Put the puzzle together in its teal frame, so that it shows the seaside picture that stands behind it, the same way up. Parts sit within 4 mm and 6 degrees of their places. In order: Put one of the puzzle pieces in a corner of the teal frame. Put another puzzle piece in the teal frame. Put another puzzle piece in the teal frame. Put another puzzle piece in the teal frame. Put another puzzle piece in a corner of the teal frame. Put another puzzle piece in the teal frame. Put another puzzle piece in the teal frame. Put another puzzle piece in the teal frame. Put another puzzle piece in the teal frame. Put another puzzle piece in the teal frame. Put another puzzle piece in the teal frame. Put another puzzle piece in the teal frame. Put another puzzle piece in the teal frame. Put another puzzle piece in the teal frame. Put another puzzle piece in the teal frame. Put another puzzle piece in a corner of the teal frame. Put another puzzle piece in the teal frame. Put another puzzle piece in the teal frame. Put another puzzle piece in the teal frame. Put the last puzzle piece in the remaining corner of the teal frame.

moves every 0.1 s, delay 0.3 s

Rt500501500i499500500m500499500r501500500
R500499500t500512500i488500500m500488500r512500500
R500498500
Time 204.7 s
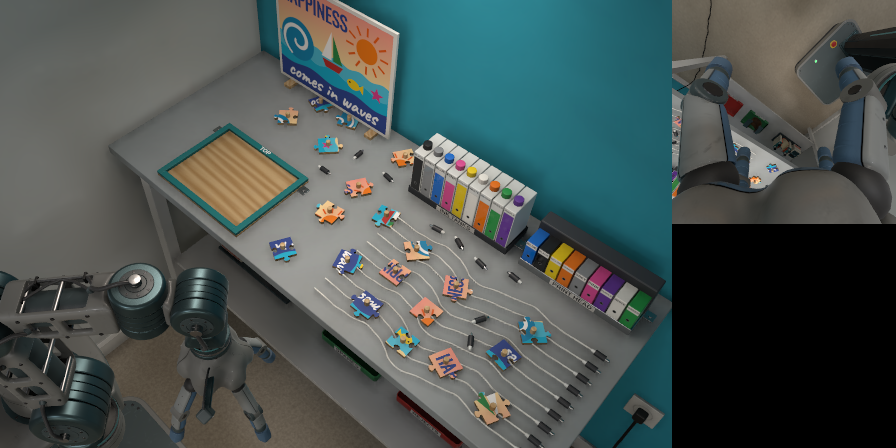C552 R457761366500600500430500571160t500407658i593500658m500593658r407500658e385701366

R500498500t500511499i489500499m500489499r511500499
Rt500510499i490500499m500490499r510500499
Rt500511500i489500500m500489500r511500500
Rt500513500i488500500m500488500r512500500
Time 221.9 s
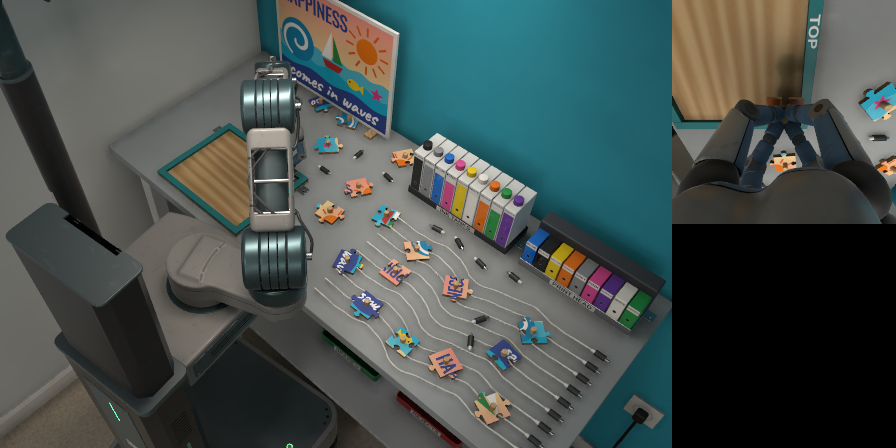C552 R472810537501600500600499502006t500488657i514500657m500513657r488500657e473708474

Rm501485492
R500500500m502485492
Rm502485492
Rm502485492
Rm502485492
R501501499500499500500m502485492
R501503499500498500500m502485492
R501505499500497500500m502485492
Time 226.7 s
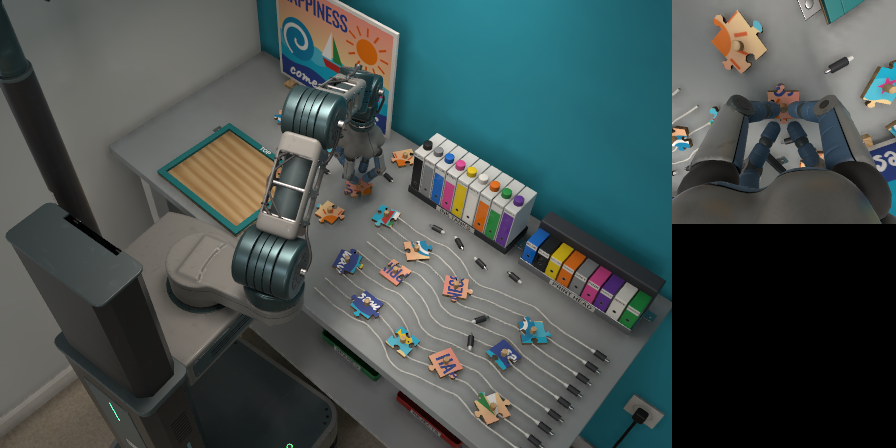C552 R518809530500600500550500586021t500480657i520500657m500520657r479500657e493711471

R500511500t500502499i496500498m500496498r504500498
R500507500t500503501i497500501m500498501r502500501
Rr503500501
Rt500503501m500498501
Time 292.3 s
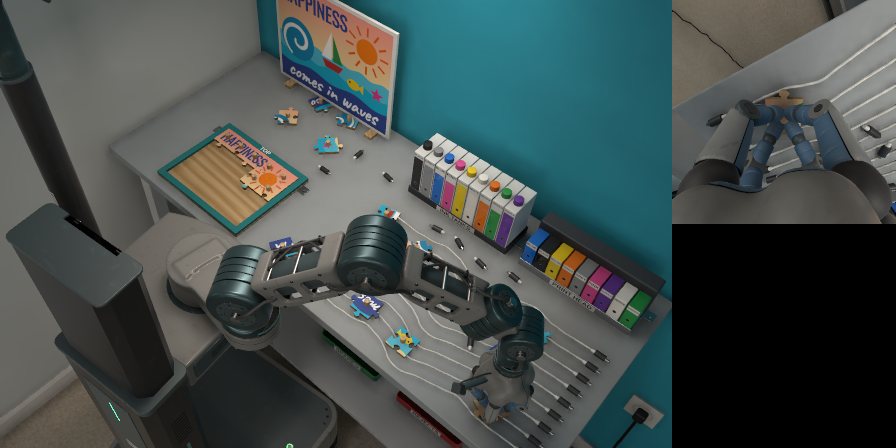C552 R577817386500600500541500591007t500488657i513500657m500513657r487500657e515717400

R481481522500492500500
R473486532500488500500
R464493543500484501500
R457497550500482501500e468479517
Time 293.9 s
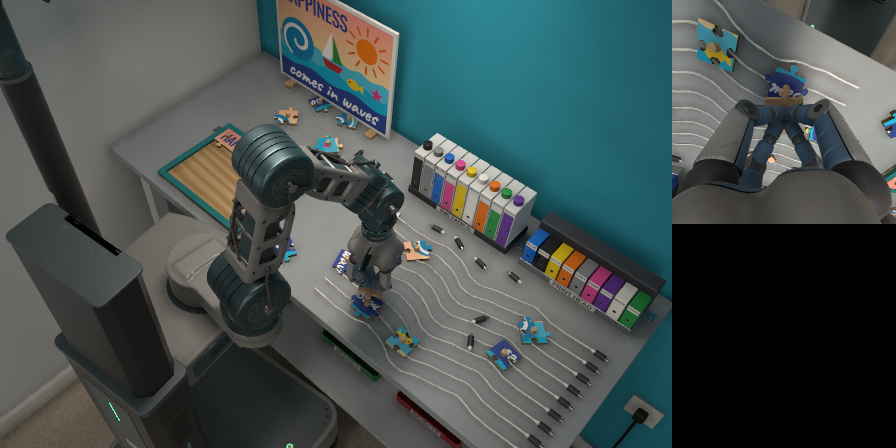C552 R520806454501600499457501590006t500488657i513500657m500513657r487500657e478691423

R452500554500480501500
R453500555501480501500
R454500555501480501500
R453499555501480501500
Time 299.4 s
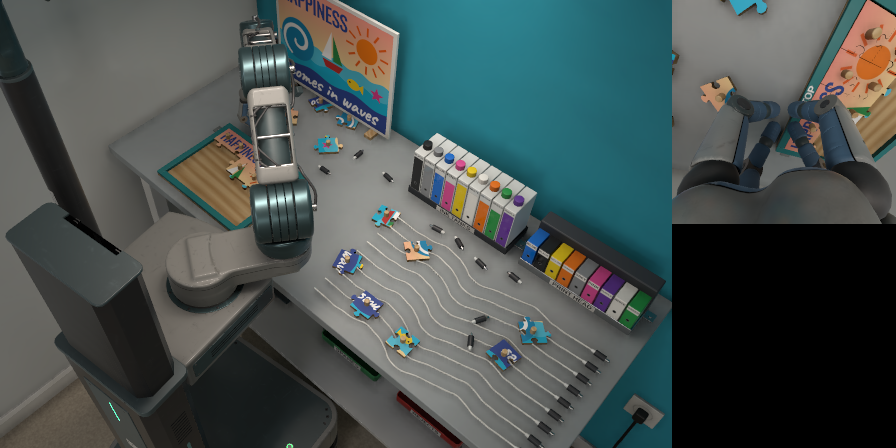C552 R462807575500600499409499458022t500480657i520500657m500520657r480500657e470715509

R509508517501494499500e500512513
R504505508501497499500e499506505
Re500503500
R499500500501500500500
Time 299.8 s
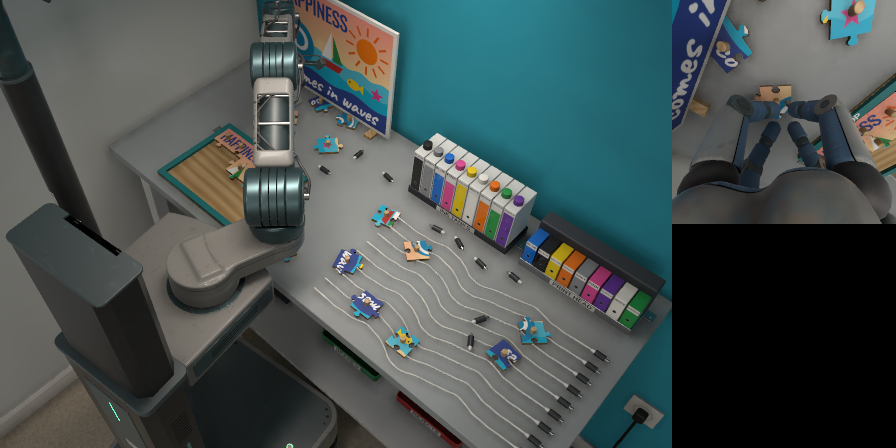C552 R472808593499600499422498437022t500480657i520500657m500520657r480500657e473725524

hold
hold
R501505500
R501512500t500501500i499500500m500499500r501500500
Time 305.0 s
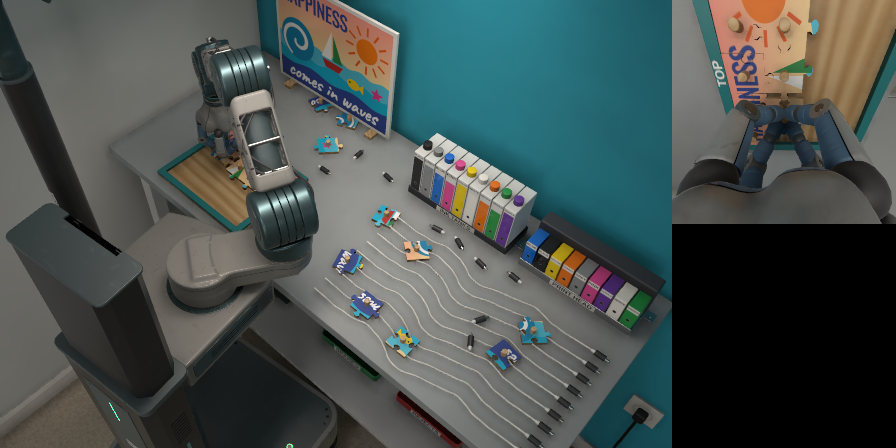C552 R435812555500600500400500497006t500488657i514500657m500513658r488500657e459709497

R500506500i487501493m498484491r513501492
R500506500i487501493m498483491r513501493
R500499500i487501493m498483491r513501493
Rt499508496i487501493m498483490r513501493
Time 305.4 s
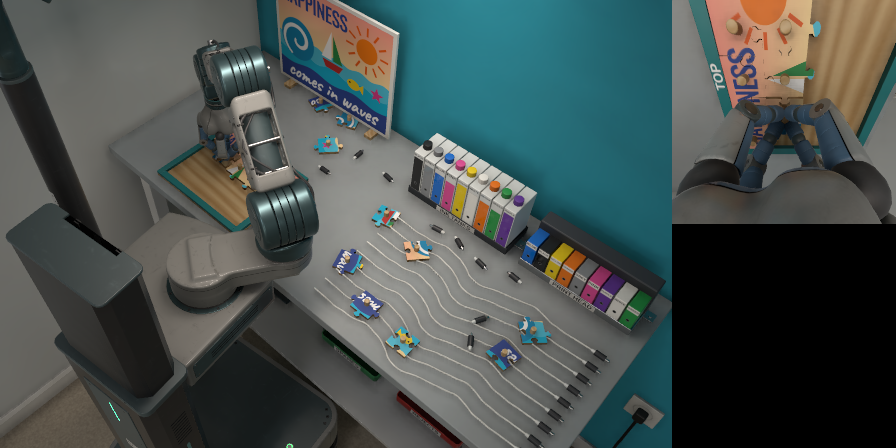C552 R436813554500600500400500497006t500488657i514500657m500513658r488500657e459710498

Ri487501493m498483490r514501493
Ri487501493m498483490r514501492
R500500500i487501493m498483490r514501492
Ri487501493m498483490r514501492
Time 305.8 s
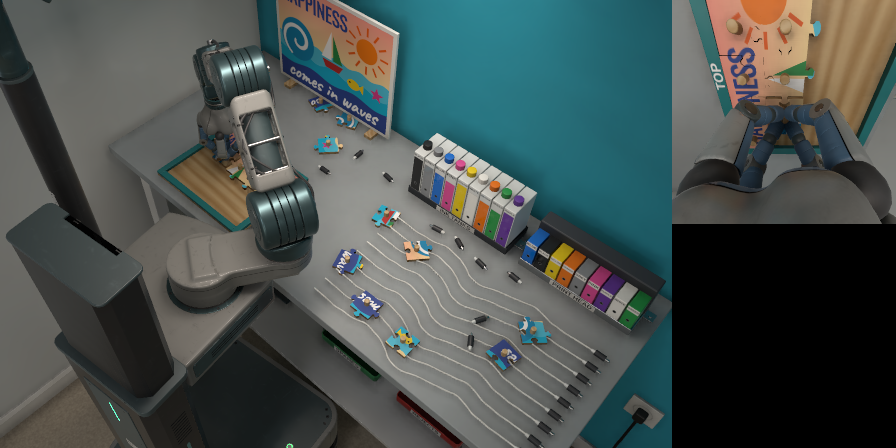C552 R436813554500600500400500497006t500488657i514500657m500513658r488500657e459710498

R500499500i487501493m498483490r514501492
R500496500i487501493m498483490r514501492
R500495500i487501493m498483490r514501492
Rt499509495i487501493m498483490r514501492
R500499500t499509495i487501493m498483490r514501492
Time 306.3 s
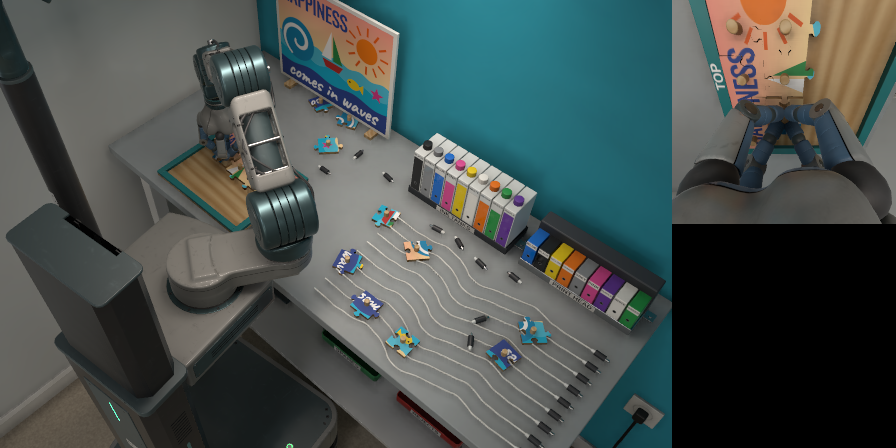C552 R436813554500600500400500497006t500488657i514500657m500513658r488500657e459710498

Rt499509495i487501493m498483490r514501492
Ri487501493m498483490r514501492
Ri487501493m498483490r514501492
Ri487501493m498483490r514501492
Ri487501493m498483490r514501492
R499501500500501500500i487501493m498483490r514502492
R499503500i487501493m498483490r514502492
R500505500i487501493m497483490r514502492
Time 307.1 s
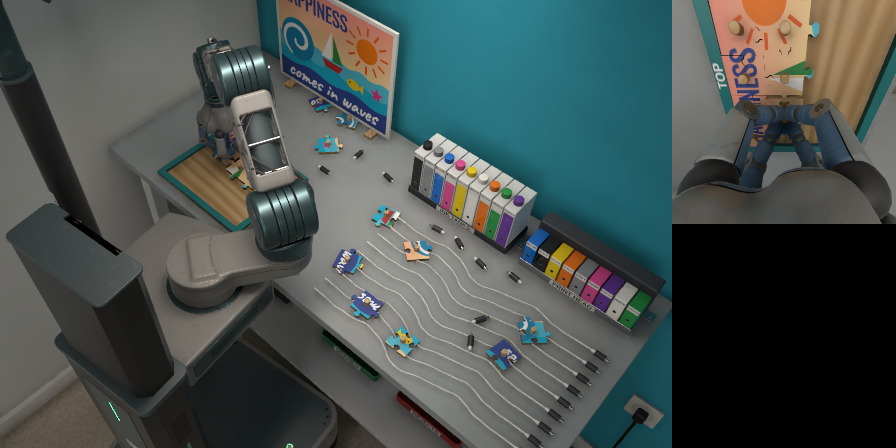C552 R436812554500600500400500497006t500488657i514500657m500513658r488500657e459709497

R500506500t499509496i487501493m497483490r514502492
R500506500t499509496i487501493m497483490r514502492
R500505500t499509496i487501493m497483490r514502492
R500504500t499509495i487501493m497483490r514502492
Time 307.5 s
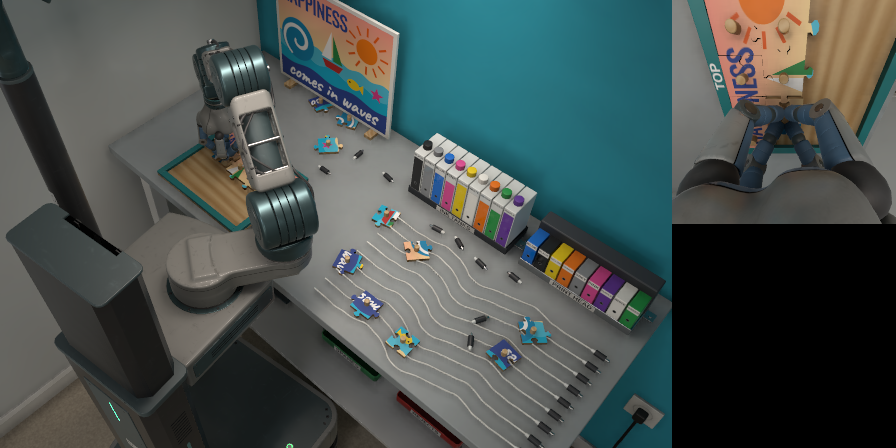C552 R435813554500600500400500498006t500488657i514500657m500513658r488500657e459709498

Rt499509495i487501493m497483490r514502492
R500500500t499509495i487501493m497483490r514502492
Rt499509495i487501493m497483490r514502492
Ri487501493m497483490r514502492
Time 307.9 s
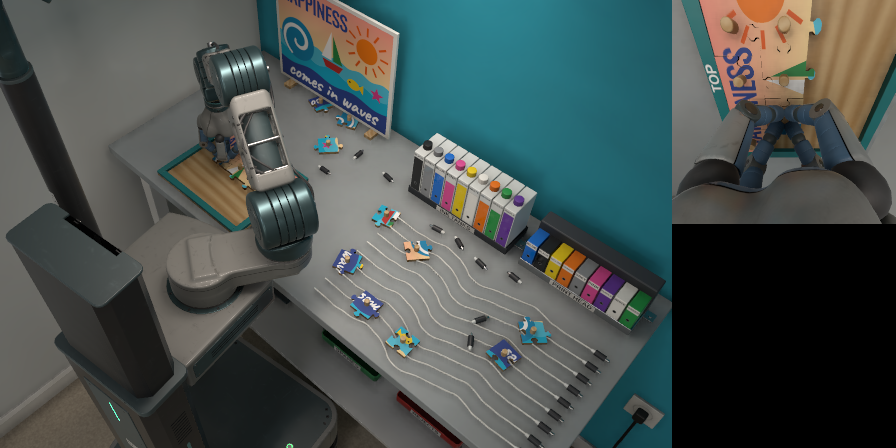C552 R435815554500600500400500498006t500488657i514500657m500513657r488500657e459710499

Rt500506497i492501496m498489494r509501495
Rt500501500i498500499m500497499r502500499
Rt500498500i502500500m500502500r498500500
Rt500496500i504500500m500504500r497500500
Rr497500500
hold
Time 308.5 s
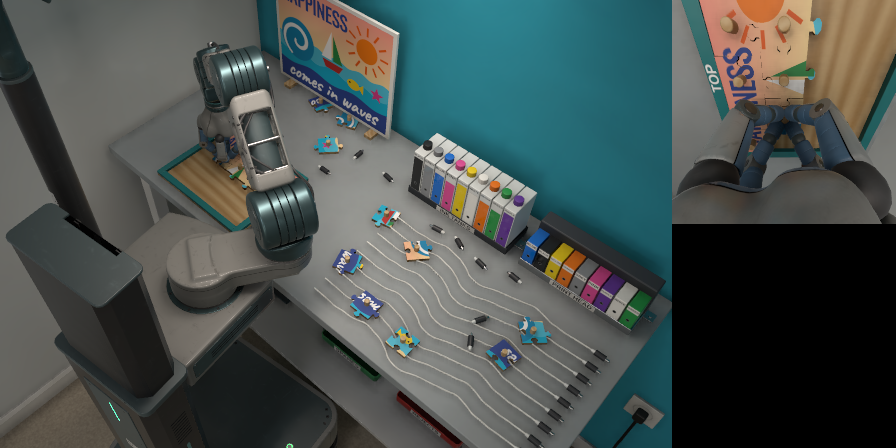C552 R435815554500600500400500498007t500487657i514500657m500514658r487500657e459710499

Ri499500500
Rt500499500i499500500m500501500r499500500
R500498500t500496500i502500500m500503500r496500500
R500494500
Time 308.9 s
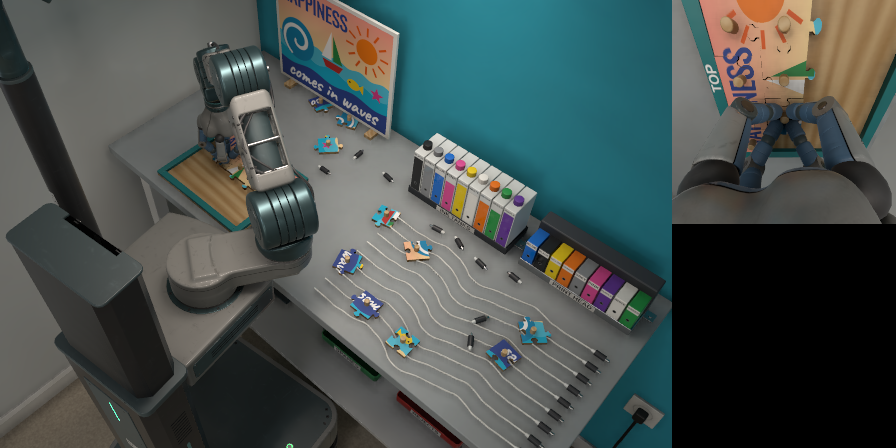C552 R435815554500600500400500498014t500483657i518500657m500517658r484500657e459710499

R502489499i503500501
R506486496500501500500r498500500
R513485492500503500500m500501500
R523486485500505500500i501500500
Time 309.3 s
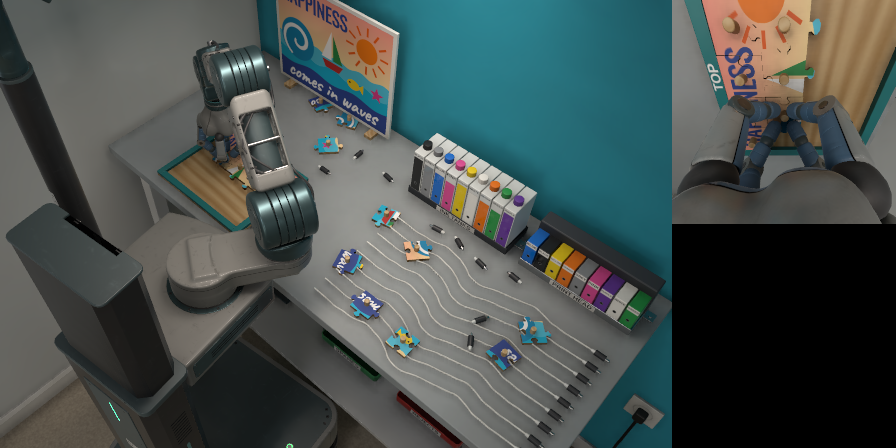C552 R435814554500600500400500498021t500480657i519500657m500519658r481500657e459710498

R534489479500506499500
R545494472500508500500
R552498468499509500500
R556499465499510500500
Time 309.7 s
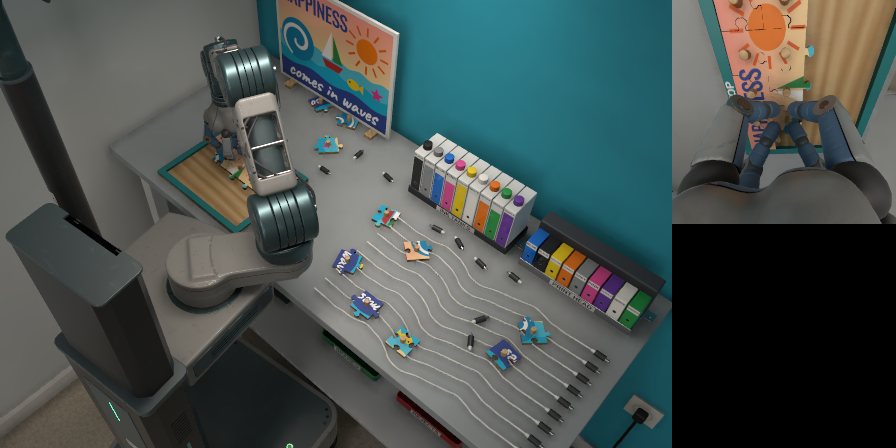C552 R442808550500600500400500503022t500479657i520500658m500520658r480500657e462706493

R557499465500510500500e522492465
R557500465500511500500e520495464
R557500464499511499500
R557500465499510499500
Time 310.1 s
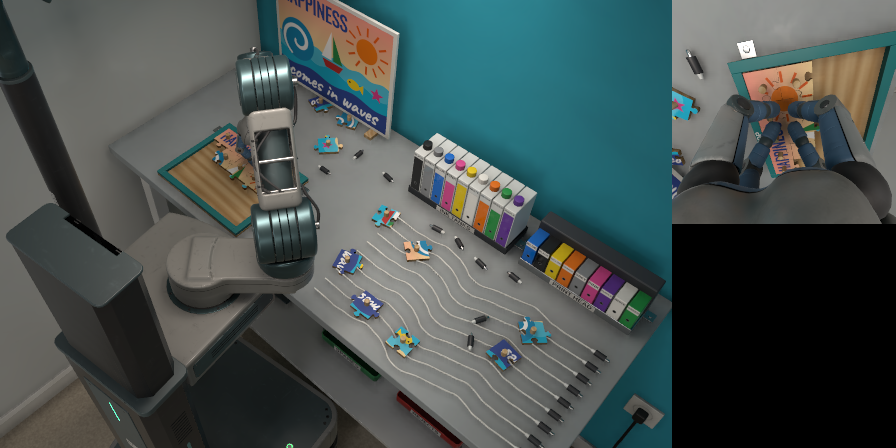C552 R464807536500600500401500517022t500479657i521500657m500521658r480500657e472700480

R557500466500510500500
R557500465500510500500
R557500464499510499500
R557500465499511499500
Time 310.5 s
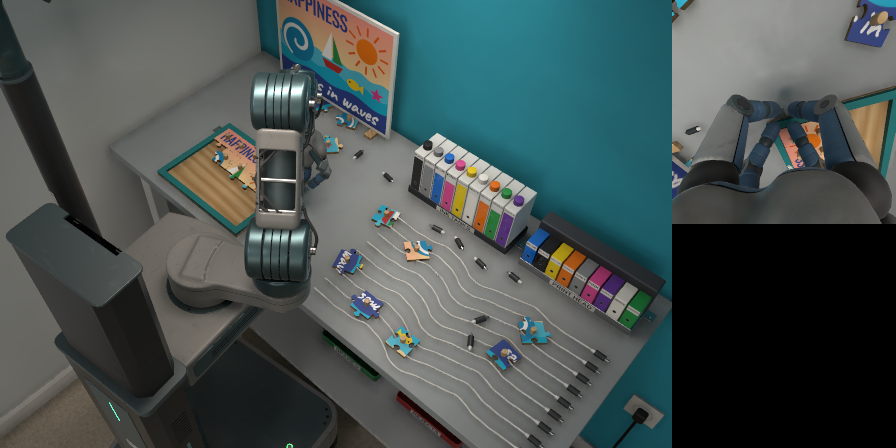C552 R488807521500600500405500531022t500479657i521500657m500521658r480500657e480698465

R557499465500511500500
R557500465500510500500
R557500465500510499500e518506484
R556500466500510499500e519508485
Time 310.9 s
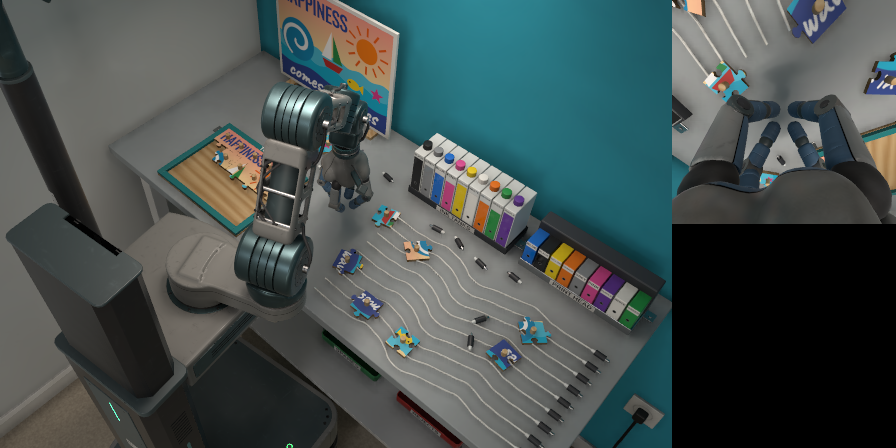C552 R512807505500600500411500546022t500479657i521500657m500521658r480500657e487696456

R552500467500510499500e519508487
R544500472499508500500
R535501479499507500500
R524504486500505499500
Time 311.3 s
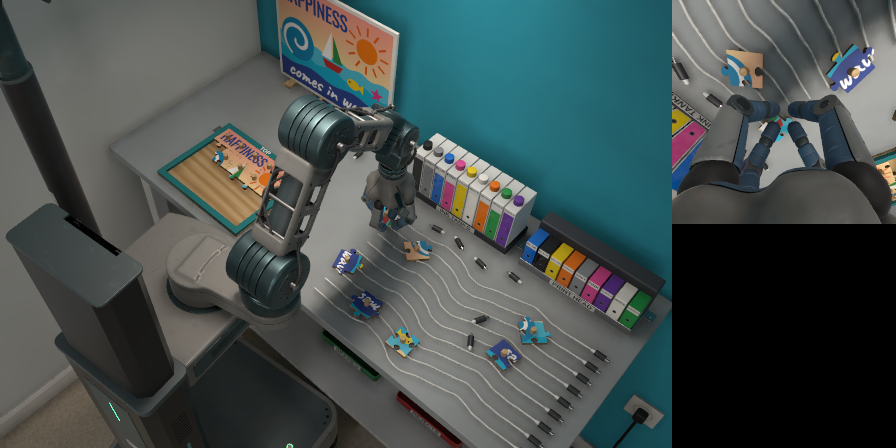C552 R535807490500600501419499558022t500479657i521500657m500521658r480500657e494698448

R514507491
R506505496500501499500
hold
hold
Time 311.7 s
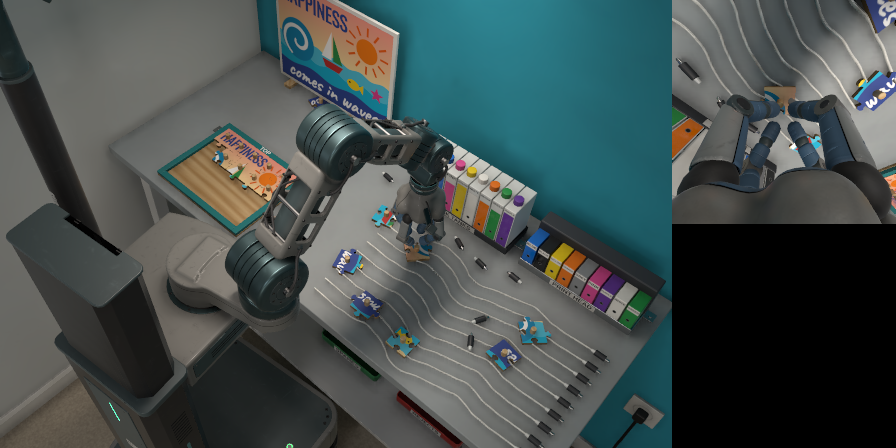C552 R548808482500600500424500565022t500479657i521500657m500521658r479500657e501701445

hold
hold
R499507501
R499514501t500501500i499500500m500498500r501500500
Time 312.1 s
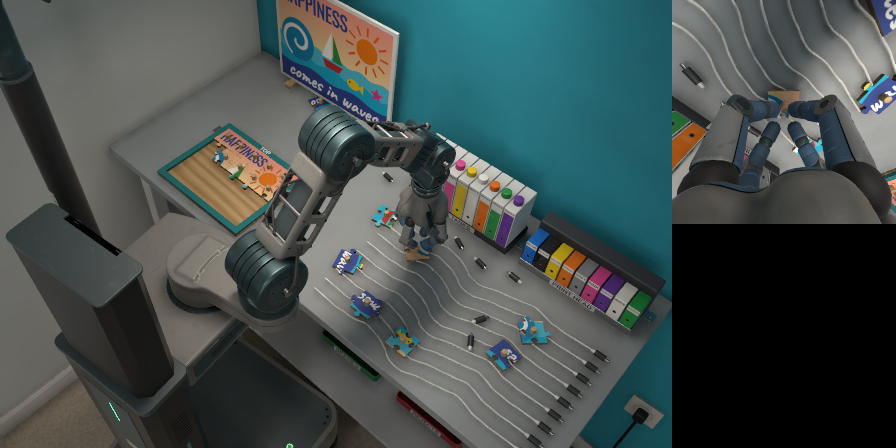C552 R549809481500600500424500565022t500479657i521500657m500521658r480500657e502702445

R500517500t500504498i494500497m500493497r506500497
R500516500t500501500i499500500m500499500r501500500
R500511500t500503499i496500498m500495498r504500498
R500507500t500502501i498500501m500498501r502500501
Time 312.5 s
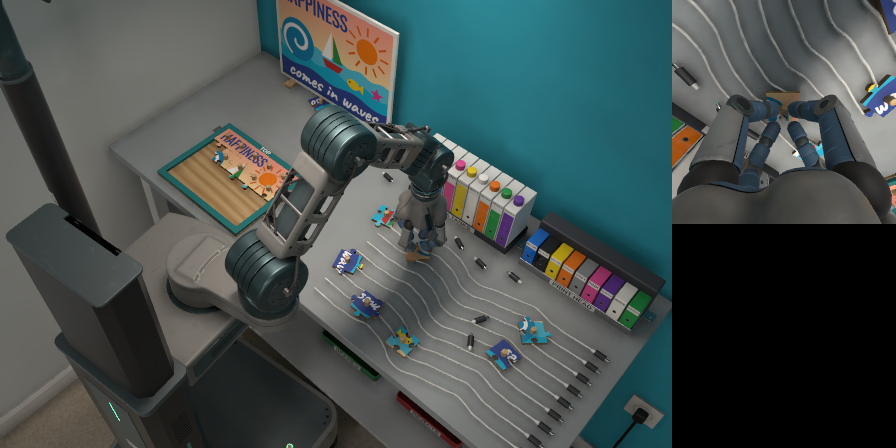C552 R549812482500600500424500565021t500480657i520500657m500520658r480500657e503703446

Rt500503501m500497501
Rt500503501i498500501m500497501r502500501
Rt500505500i497500501m500496500r503500501
Rt500505500i496500501m500495500r504500501
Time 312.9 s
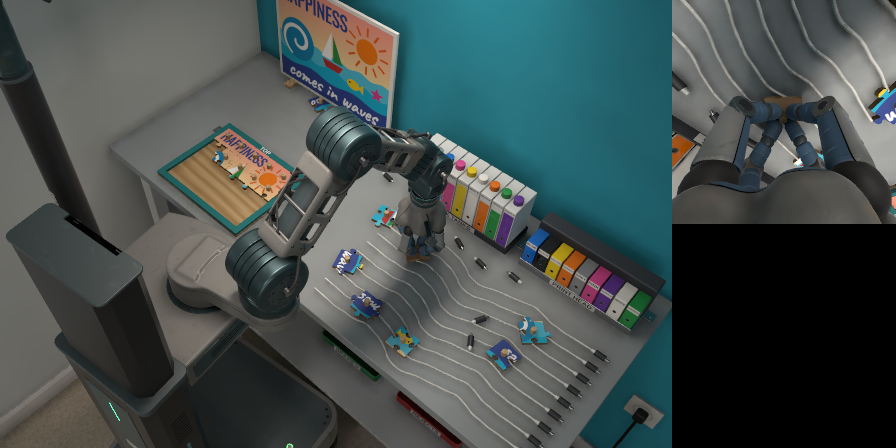C552 R549817481500600500424500565013t500483657i516500656m500515657r484500656e505705448

Rt500500499i496500501m500499500r504500501
Rt500503498i498500498m500497498r503500498
Rt500507496i492500495m500491495r508500495
Rt500511496i487500492m500485492r514500492
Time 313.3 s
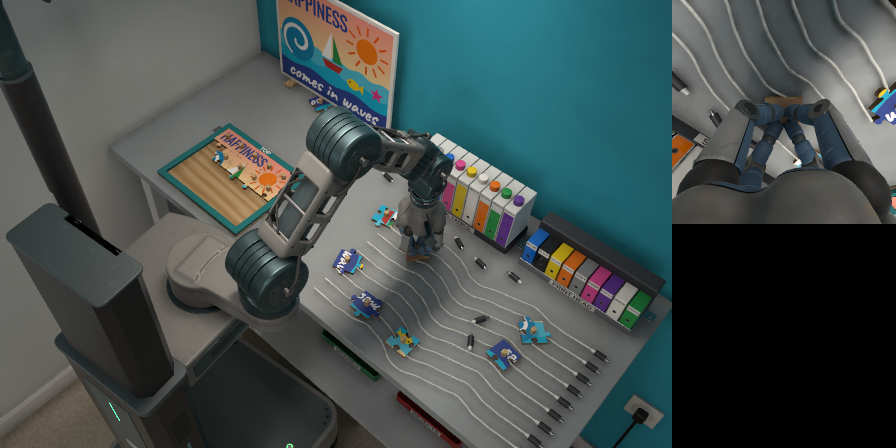C552 R549817481500600500424500565009t500486658i514500658m500514658r486500658e505705448

Rt500511495i485500491m500484491r515500491
Rm500484491
Ri486500492
hold
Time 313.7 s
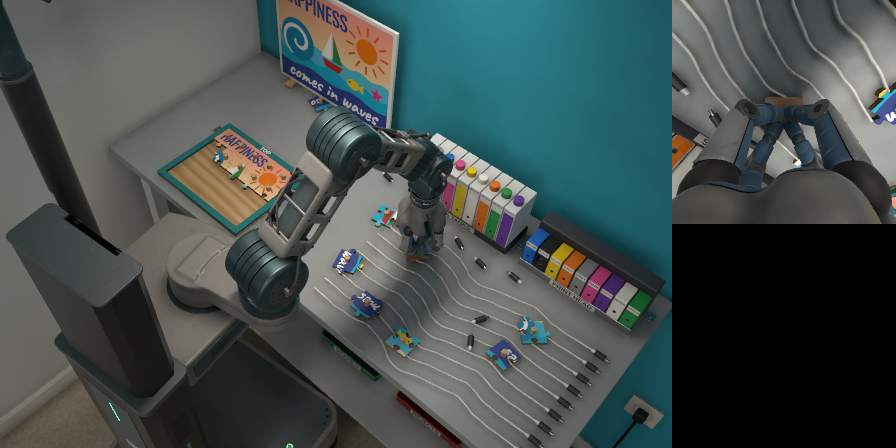C552 R549817481500600500424500565007t500487657i513500657m500513658r487500657e505705448

hold
R500494500
R499487501
R494480504500503500500
R487479508500507500500
R476481515500513500500
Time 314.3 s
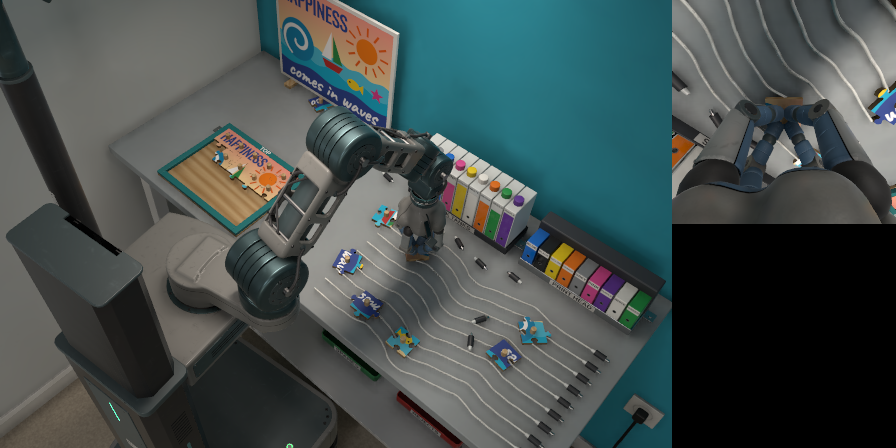C552 R549816481500600500424500565006t500487657i513500657m500513657r487500657e505704448

R464486523500520501500
R452493531500526501500
R444498536500531501500e479495512
R440500538500533500500e479498515
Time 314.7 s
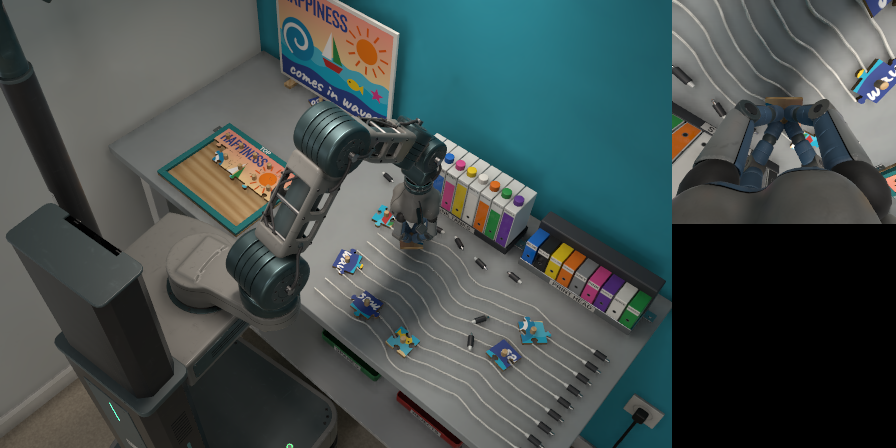C552 R544808485501600500431500573006t500487657i513500657m500513657r487500657e499700447

R439500539500534500500
R439500540500534501500
R439500539500535501500
R439500538500535501500
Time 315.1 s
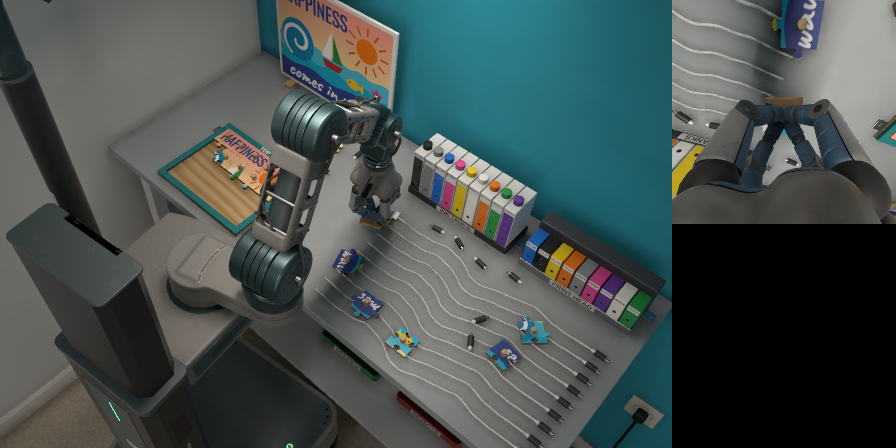C552 R522806499501600500467500594006t500488657i513500657m500513657r487500657e490697451

R439500539501534501500
R440500540501534501500
R440500539500535501500e482508530
R439500539500535501500e480511532
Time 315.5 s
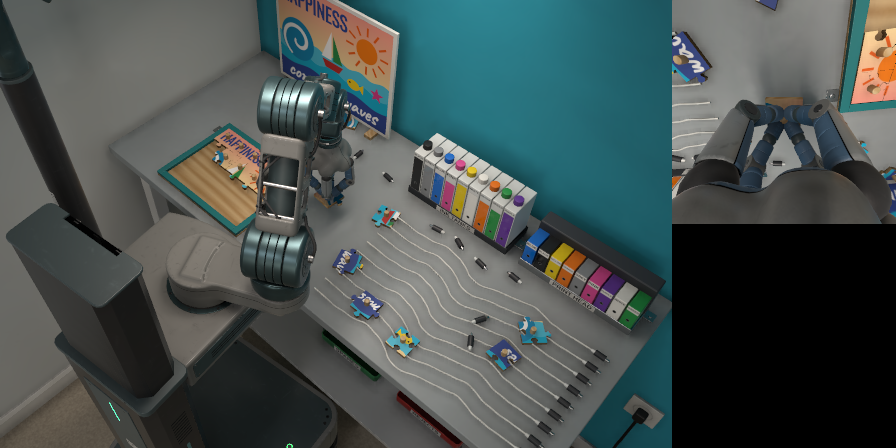C552 R496806516501600500516500599006t500488657i513500657m500513657r487500657e483696461

R439500539501535500500e477512535
R439500539501534500500e476511534
R439501539501534500500e474513536
R440500538501534501500e473516538
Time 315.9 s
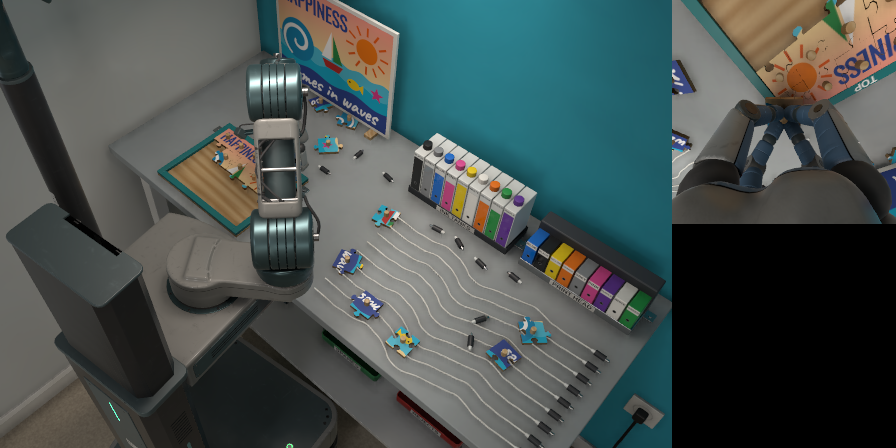C552 R471806533500600499561500579006t500488657i513500657m500513657r487500657e475699475

R442500538501534501500e473516536
R449500533501530501500e474516534
R458501528500524500500e478515526
R471503519501517500500
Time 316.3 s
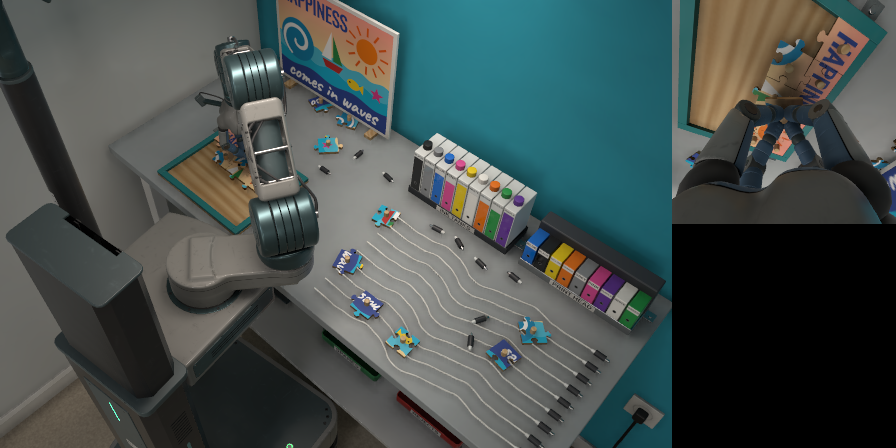C552 R446806550501600500591500541006t500488657i513500657m500513657r487500657e465705491

R483507511501510500500
R493509505501505501500
R498509502
R500508500
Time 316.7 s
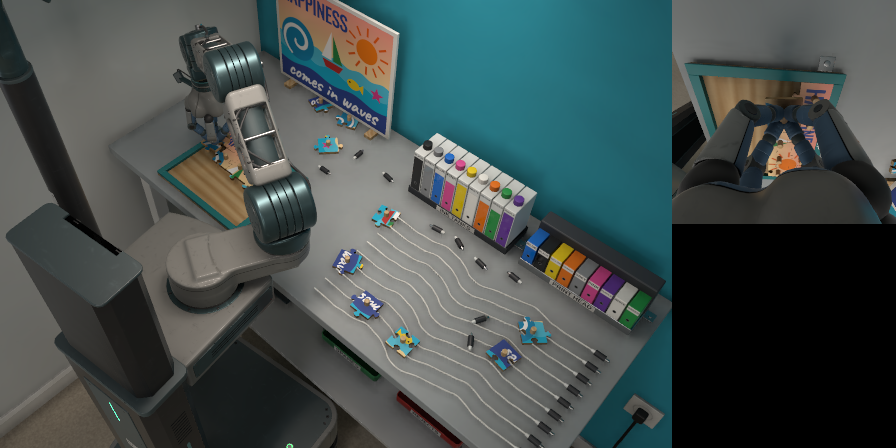C552 R428807562501600499600499506006t500488657i513500657m500513657r487500657e455711503

R500506500
R500504500
hold
hold
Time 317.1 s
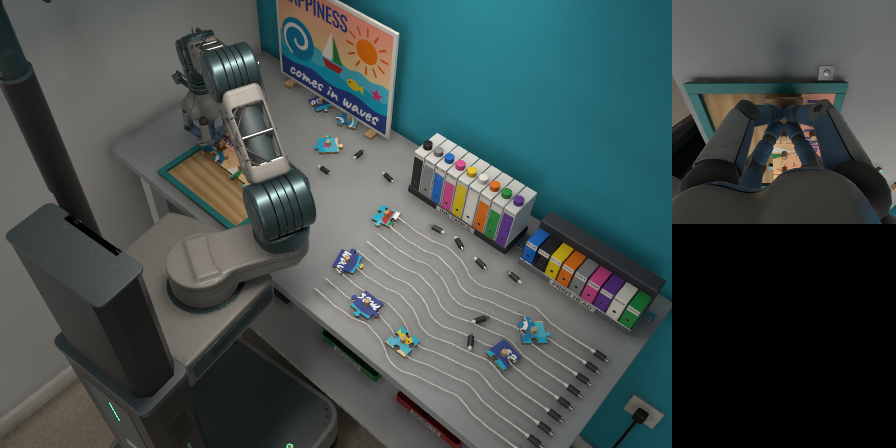C552 R426810563500600500600500502006t500488657i513500657m500513657r487500657e454713505

Ri487501493r514501492
Ri487501493r514501492
Ri487501493r514501492
Ri487501493r514501492
R500501500i486501493r514501492
R500504499i486501493r514501492
R500506499i486501493m500484491r514501492
R501506499i486501492r514501492
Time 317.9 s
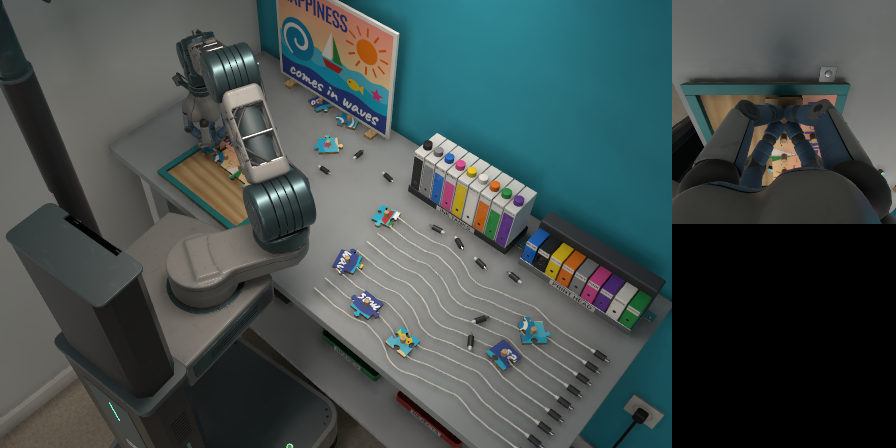C552 R426811563500600500600500502006t500488657i513500657m500513657r487500657e454714505

R501506500i486501492r514501492
R500506500500499500500i486501492r514501492
R500505500i487501492r514501492
Ri486501492r514501492
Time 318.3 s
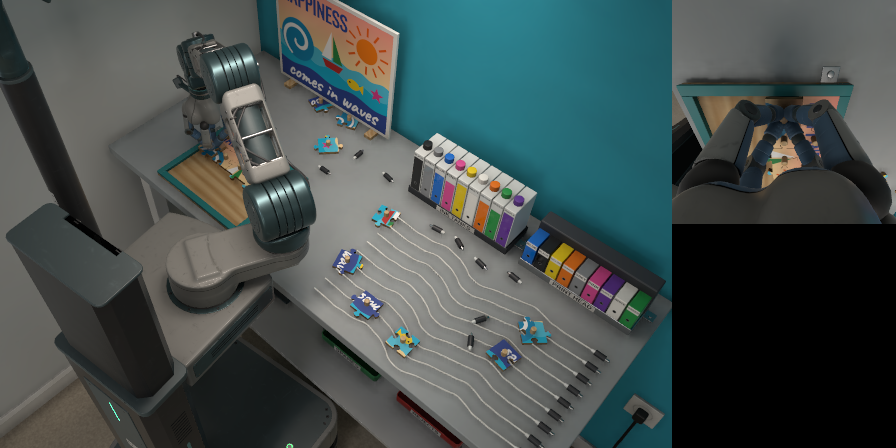C552 R426813563500600500600500502006t500487657i513500657m500513657r487500657e453714506

Ri487502492r514502492
R500500500i487502492r514502492
Rt500509495i487502493r514502492
Ri488501494m500485492r513501493
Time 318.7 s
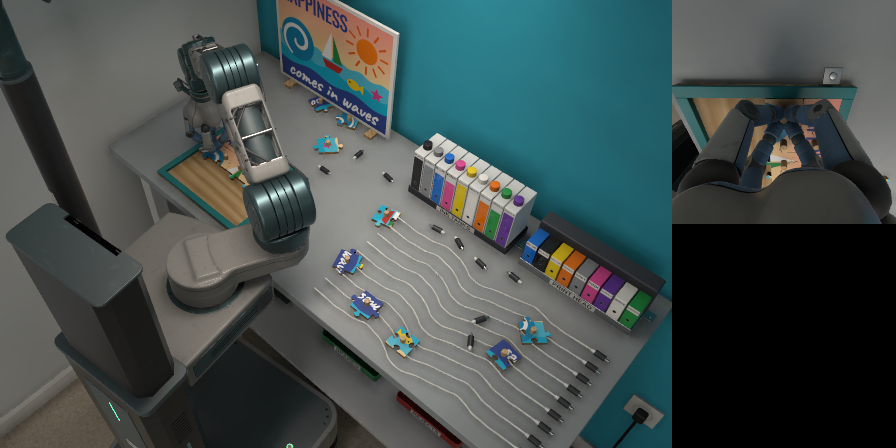C552 R426815563500600500600500503006t500488657i513500657m500513657r487500657e453715506

Rt500504498i494501497m500493497r506501497
Rt500499500i501500500m500501500r499500500
Rt500497500i503500500m500503500r497500500
Rt500496500i504500500m500504500r496500500
hold
Ri501500500r499500500
Rm500502500
Rt500498500i501500500m500504500r498500500
R500496500t500497500i503500500m500505500r497500500
